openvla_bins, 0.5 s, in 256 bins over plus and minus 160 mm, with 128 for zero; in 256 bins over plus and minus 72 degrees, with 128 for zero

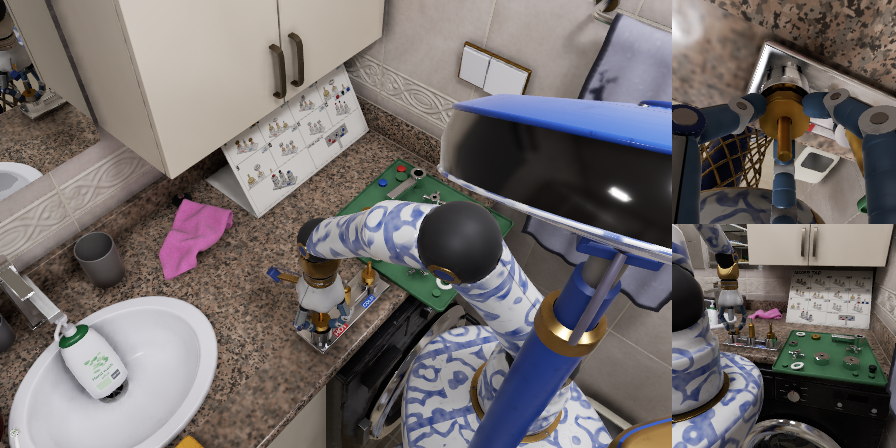R -30 187 1149, -1 64 77, 73 -52 44, 30, tips 0 -23 146, 20 12 146, -20 12 146. Base. Camera 1071, 1 -64 -77

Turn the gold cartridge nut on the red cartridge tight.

128 128 128 128 151 156 28 128 121 134 134 133 138 121 131 138 128 128 128
